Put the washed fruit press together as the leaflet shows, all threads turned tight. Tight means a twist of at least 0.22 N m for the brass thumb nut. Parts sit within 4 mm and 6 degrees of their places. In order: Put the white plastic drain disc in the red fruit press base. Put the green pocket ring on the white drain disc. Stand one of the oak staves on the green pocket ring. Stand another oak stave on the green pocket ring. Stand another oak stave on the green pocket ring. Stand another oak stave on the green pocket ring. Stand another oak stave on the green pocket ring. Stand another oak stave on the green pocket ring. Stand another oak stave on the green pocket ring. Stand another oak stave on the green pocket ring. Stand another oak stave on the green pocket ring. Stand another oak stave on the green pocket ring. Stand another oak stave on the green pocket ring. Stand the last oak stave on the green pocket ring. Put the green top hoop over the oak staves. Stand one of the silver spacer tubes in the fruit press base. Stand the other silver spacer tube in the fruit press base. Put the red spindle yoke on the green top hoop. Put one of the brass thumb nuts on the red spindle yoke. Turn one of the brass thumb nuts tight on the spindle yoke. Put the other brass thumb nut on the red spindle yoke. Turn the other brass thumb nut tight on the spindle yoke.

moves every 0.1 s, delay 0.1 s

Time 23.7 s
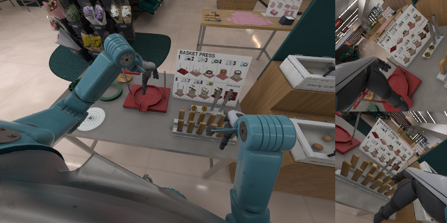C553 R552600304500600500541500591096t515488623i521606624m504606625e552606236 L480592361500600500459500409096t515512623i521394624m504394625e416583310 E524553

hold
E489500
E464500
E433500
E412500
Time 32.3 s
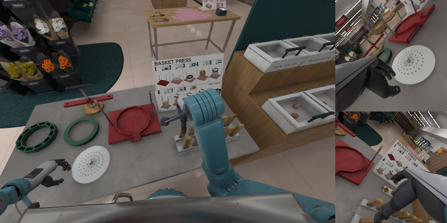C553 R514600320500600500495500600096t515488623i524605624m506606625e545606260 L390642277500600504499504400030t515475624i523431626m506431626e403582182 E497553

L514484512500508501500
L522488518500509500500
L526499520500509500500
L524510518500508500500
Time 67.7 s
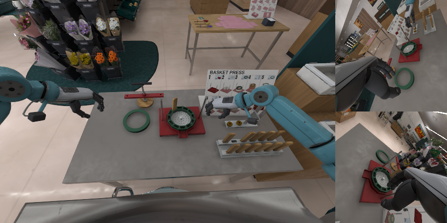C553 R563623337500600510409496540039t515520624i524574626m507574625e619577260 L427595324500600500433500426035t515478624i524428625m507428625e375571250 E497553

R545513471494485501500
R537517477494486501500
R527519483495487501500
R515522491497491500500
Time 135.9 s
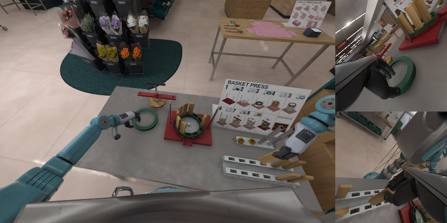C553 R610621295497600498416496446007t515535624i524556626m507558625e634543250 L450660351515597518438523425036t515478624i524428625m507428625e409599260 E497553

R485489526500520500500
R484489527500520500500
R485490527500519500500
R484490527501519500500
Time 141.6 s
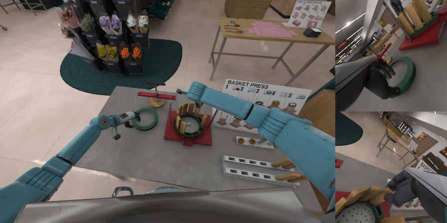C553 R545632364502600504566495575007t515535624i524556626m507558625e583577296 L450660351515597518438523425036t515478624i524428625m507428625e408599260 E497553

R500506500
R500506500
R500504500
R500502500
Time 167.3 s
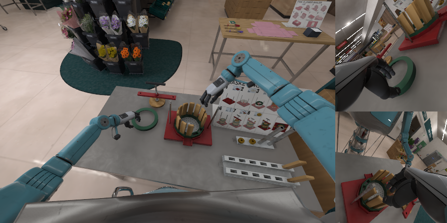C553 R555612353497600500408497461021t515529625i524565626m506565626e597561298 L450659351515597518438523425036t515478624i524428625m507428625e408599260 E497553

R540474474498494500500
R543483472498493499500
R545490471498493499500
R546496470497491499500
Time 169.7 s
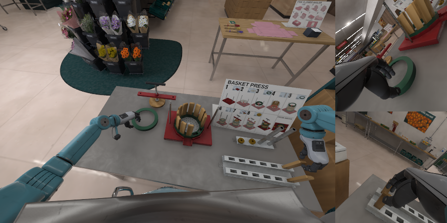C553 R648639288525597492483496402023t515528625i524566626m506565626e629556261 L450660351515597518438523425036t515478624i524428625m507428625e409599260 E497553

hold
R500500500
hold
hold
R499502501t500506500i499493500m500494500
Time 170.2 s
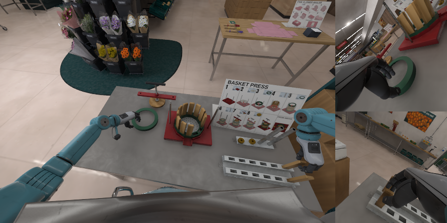C553 R648641288525597492483496402023t515528625i524566626m506565626e629557261 L450660351515597518438523425036t515478624i524428625m507428625e408599260 E497553

R499503501
Rt500506500i500493500m500494500
R500501500t500506499i500493499m500494499
Rt500506499i500493499m500494499
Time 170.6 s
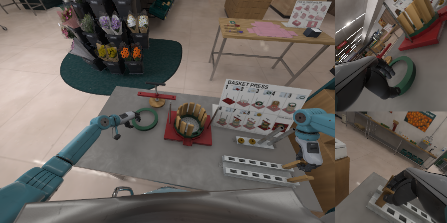C553 R648642288525597492483497402010t515534625i524558626m506559626e628557261 L450660351515597518438523425036t515478624i524428625m507428625e409599260 E497553

R500499500t500501499i500498499m500499499
R500489500t501507498i499497499m500498499
R500478500500501500500t501513496i498495498m500496498
R500474500500502500500t502517495i498493497m500494497
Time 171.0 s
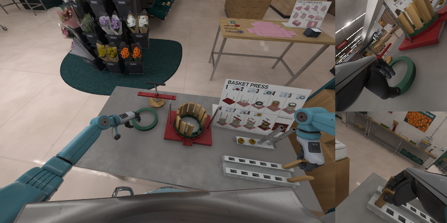C553 R648637288525597492482497402008t515534624i524557626m506558625e629555260 L450660351515597518438523425036t515478624i524428625m507428625e408599260 E497553

R499477500500503500500t502515495i498492497m500493497
R498484501500508500500t502515495
R496491503500513500500
R492494505499517500500
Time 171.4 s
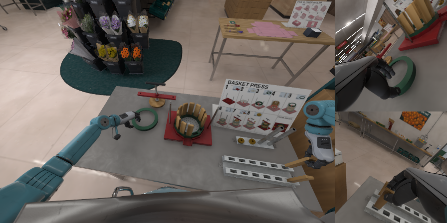C553 R647630289524597490472497404007t515535624i523557626m507558625e630552259 L450660351515597518438523425036t515478624i524428625m507428625e408599260 E497553

R487495506499519500500
R483495507500519500500
R480495508500519500500
R477495510500519500500
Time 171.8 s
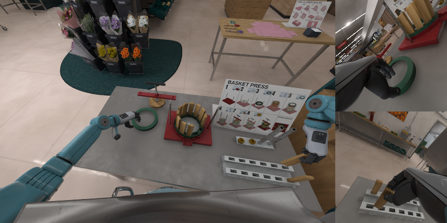C553 R640628292520596483446497416007t515535624i523557626m507558625e629553261 L450660351515597518438523425036t515478624i524428625m507428625e408599260 E497553

R474496512500519500500e498500506
R472497513500519500500
R470497513500520501500
R468497513500520501500
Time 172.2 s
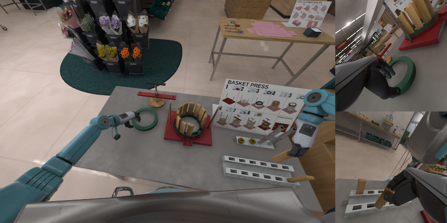C553 R628626296515596478425497434007t515535624i523557626m507558625e629554263 L450659351515597518438523425036t515478624i524428625m507428625e408599259 E497553

R468497513500519500500
R467497514500519500500
R466497515500519501500
R464497515500519501500
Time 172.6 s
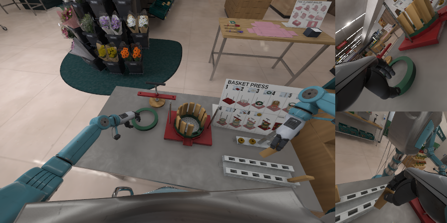C553 R614625302508596475409497458007t515535624i523557626m507558625e628555264 L450659351515597518438523425036t515478624i524428625m507428625e408599260 E497553

R463498515500520500500
R462499516500520500500
R462499516500519500500
R461498517501519501500
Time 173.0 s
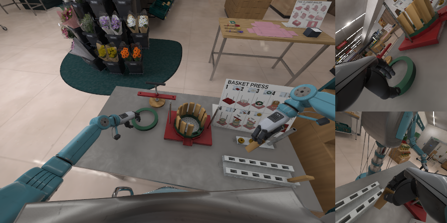C553 R597624309501596473401497485007t515535624i523557626m507558625e628556264 L450659351515597518438523425036t515478624i524428625m507428625e408599260 E497553

R461498517501520501500e500499501
R461499516500520500500
R463499515500519500500
R464499515501519500500
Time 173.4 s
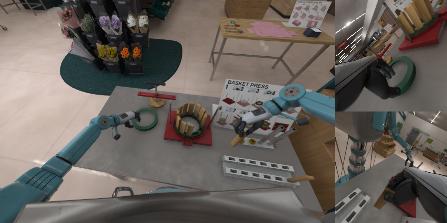C553 R579623317493596474401497517007t515535624i523557626m507558625e627556265 L450659351515597518438523425036t515478624i524428625m507428625e408599260 E497553

R465500515501520500500
R465500514501520501500
R466500513500519501500
R467499513500519500500
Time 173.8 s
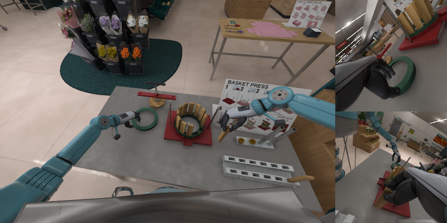C553 R565623322486596477409497541007t515535624i523557626m507558625e626558266 L450659351515597518438523425036t515478624i524428625m507428625e408599260 E497553

R468500513500520499500
R469500512501520500500
R471500511501519500500
R474501509500519500500
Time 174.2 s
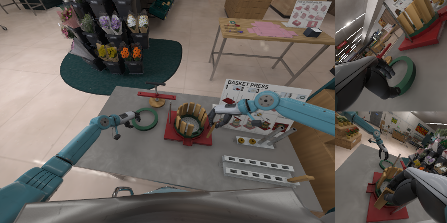C553 R552624328481597482424497565007t515535624i523557626m507558625e624560269 L450659351515597518438523425036t515478624i524428625m507428625e408599260 E497553

R476501509500520500500e495503508
R479502508500520501500
R483503506500520501500
R488504504500519500500
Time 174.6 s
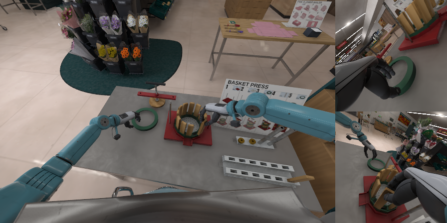C553 R543624331476596488445497583007t515535624i523557626m507558625e622563271 L450659351515597518438523425036t515478624i524428625m507428625e408599259 E497553

R491504503501518500500
R495504502501514500500
R498503501500510500500
R500502501i499492497m499492496
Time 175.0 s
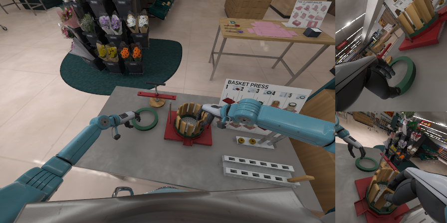C553 R540626332475596493463497593007t515535624i523557626m507558625e620567271 L450659351515597518438523425036t515478624i524428625m507428625e408599260 E497553

hold
hold
hold
R499500499501501500500
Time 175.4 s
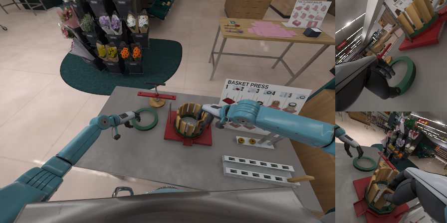C553 R540626332475596494464497593007t515535624i524557625m506557625e620568271 L450659351515597518438523425036t515478624i524428625m507428625e408599260 E497553

R499501499502502500500
R498503499
R499504499
R500505500
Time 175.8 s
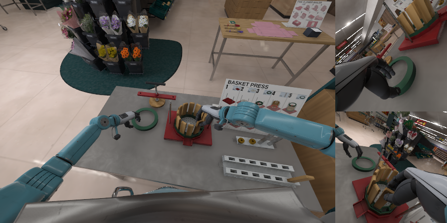C553 R540627332474597496466495594007t515535624i524557625m506557625e619569270 L450659351515597518438523425036t515478624i524428625m507428625e408599260 E497553

R500505500
R500506500
R500506500
R500506500
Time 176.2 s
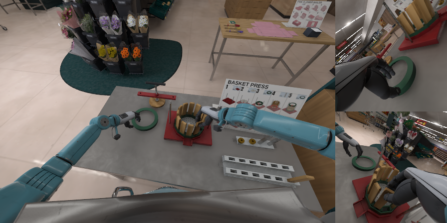C553 R540629332474597496466495594007t515535624i524557625m506557625e619570270 L450659351515597518438523425036t515478624i524428625m507428625e408599260 E497553

R500506500
R501506500
R500505500
R500505500
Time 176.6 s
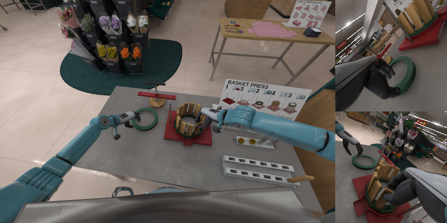C553 R540632332475597496466495594007t515535624i524557626m506557625e618571270 L450659351515597518438523425036t515478624i524428625m507428625e408599260 E497553

R500506500
R500506500
R500506500
R500504500
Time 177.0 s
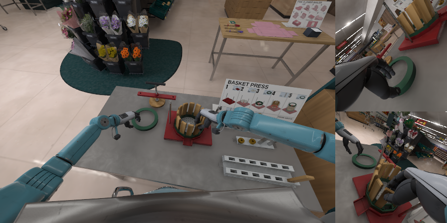C553 R540634332474597496466495594007t515535624i524557626m506557625e618572269 L450659351515597518438523425036t515478624i524428625m507428625e408599260 E497553

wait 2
R500500500t501507498i499496499m500496499
R500499500t499500500i500499500m500499500
Rt500499500i500501500m500501500
R500499500t500499500i500502500m500502500
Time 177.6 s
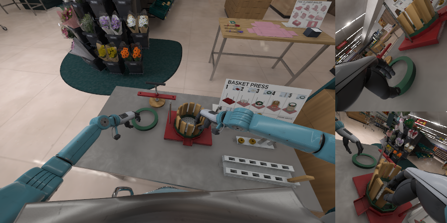C553 R540634332474597496466495594010t515533625i524558626m507558625e618572269 L450659351515597518438523425036t515478624i524428625m507428625e408599260 E497553

Rt500499500i500503500m500503500
R500498500t500498500i500503500m500503500
R500488500t500495500i500506500m500505500
R501477499t500496500
R507470495500500499500
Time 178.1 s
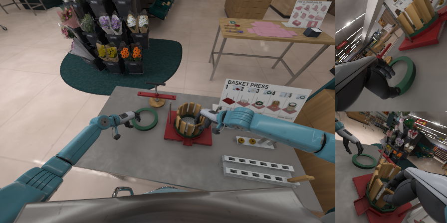C553 R540631332475597496466495594018t515530625i524563626m507563625e619570269 L450659351515597518438523425036t515478624i524428625m507428625e408599259 E497553

R516469490501501499500
R528475483501502499500t500499500i500501500m500501500
R539483476500502498500m500501500
R545489472500502498500
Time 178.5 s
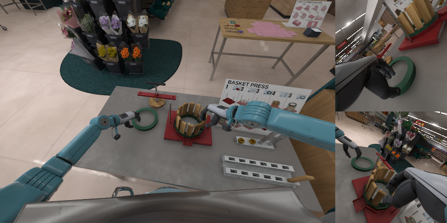C553 R549620326476597498468494594022t515528625i524565626m507565626e628558261 L450659351515597518438523425036t515478624i524428625m507428625e408599259 E497553

R546495471500503498500
R546500472501503497500
R546503473501503496500
R547505473500504496500
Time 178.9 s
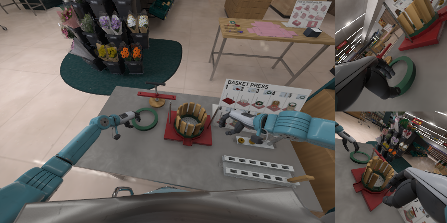C553 R568618315480598500471494596022t515528625i524566626m507565626e635539246 L450659351515597518438523425036t515478624i524428625m507428625e408599260 E497553

R547506473500504496500
R546508473501504496500
R546509473501505495500
R547509473501505495500
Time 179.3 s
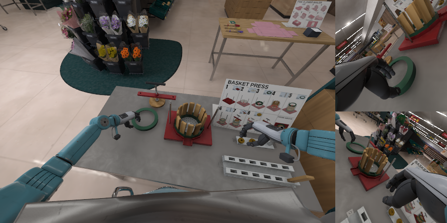C553 R588620303486599502477495597022t515528625i524566626m507566626e635525235 L450659351515597518438523425036t515478624i524428625m507428625e408599260 E497553

R547509473501506494500
R546510474500507493500
R546510474500507493500
R547510474501508492500
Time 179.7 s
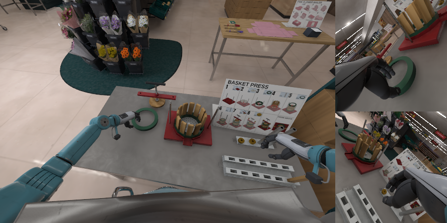C553 R608624292495600504486495599022t515528625i524566626m507566626e633523222 L450659351515597518438523425036t515478624i524428625m507428625e408599260 E497553

R546510475501509491500
R546511475500510490500
R546512476499511489500
R545513477499511488500e494512480
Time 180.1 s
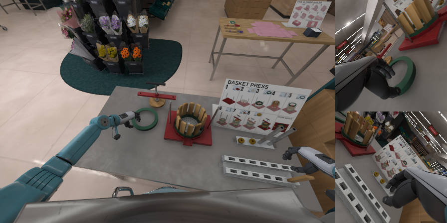C553 R628629282508600505498495600022t515528625i524566626m507566626e630526210 L450659351515597518438523425036t515478624i524428625m507428625e408599260 E497553

R541514479499511488500e495515483
R530515484499510490500e498514492
R518516490499508492500
R508517497499505495500
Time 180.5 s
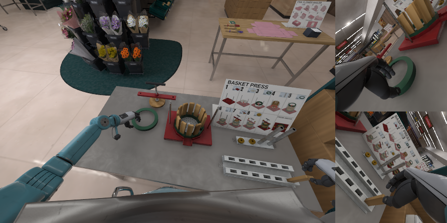C553 R644635274524597501513496599022t515528625i524566626m507566626e629532206 L450660351515597518438523425036t515478624i524428625m507428625e408599260 E497553

R502517499
R500512500
hold
hold
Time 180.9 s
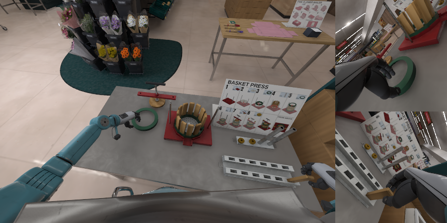C553 R645641273527596500516496599022t515528625i524566626m507566626e629537207 L450659351515597518438523425036t515478624i524428625m507428625e408599260 E497553

hold
Re498502495
Re494509487
Re491514482
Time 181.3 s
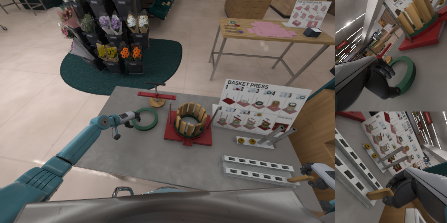C553 R645641273527596499516496599022t515528625i524566626m507566626e628538205 L450660351515597518438523425036t515478624i524428625m507428625e408599260 E497553

Re490515482
Re491515484
R500500500e489515484
Re489516486
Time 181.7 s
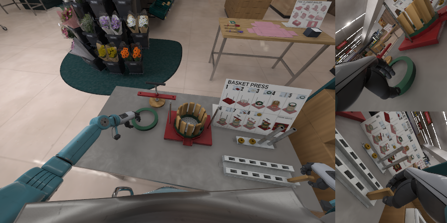C553 R645641273527596500516496599022t515528625i524566626m507566626e624545198 L450659351515597518438523425036t515478624i524428625m507428625e408599260 E497553

Re489516487
Re488516487
Re486519487
Re485521488
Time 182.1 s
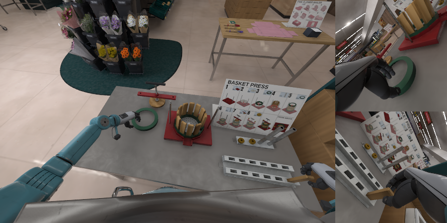C553 R645641273527596500516496599022t515528625i524566626m507566626e619552192 L450660351515597518438523425036t515478624i524428625m507428625e408599260 E497553

Re483523488
Re481525489
Re478529491
Re481525494
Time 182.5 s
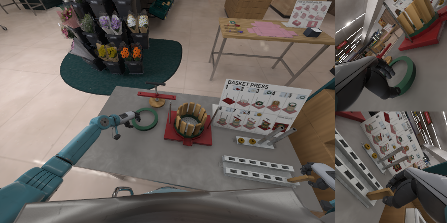C553 R645641273527596500516496599022t515528625i524566626m507566626e611563188 L450660351515597518438523425036t515478624i524428625m507428625e408599260 E497553

R500500500500499500500
R500500500
hold
hold
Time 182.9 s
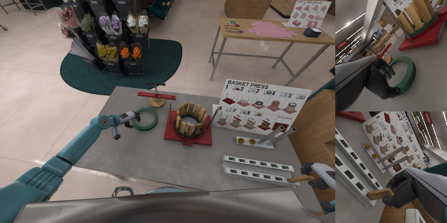C553 R645641273527596500515496599022t515528625i524566626m507566626e609565187 L450660351515597518438523425036t515478624i524428625m507428625e408599260 E497553

Re503497501
Re512485504
Re519475507
Re521473511
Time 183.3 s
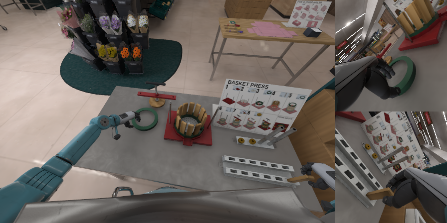C553 R645640273527596500515496599022t515528625i524566626m507566626e613560189 L450659351515597518438523425036t515478624i524428625m507428625e408599260 E497553

Re518476511
R500500500e516479512
Re514480511
Re513482512
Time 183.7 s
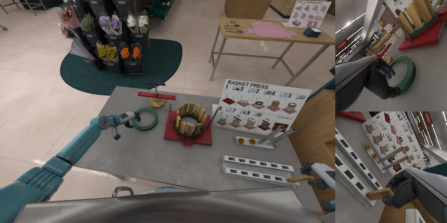C553 R645641273527596500515496599022t515528625i524566626m507566626e620550193 L450660351515597518438523425036t515478624i524428625m507428625e408599260 E497553

Re512482512
Re511484513
Re510486512
R501500500500501500500e510485515
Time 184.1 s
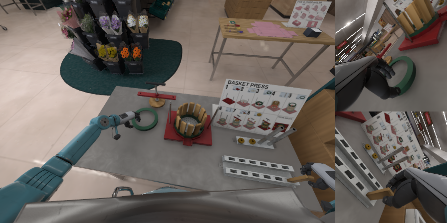C553 R645641273527596500515496599022t515528625i524566626m507566626e625544199 L450660351515597518438523425036t515478624i524428625m507428625e409599260 E497553

Re509486514
hold
R499500500
hold
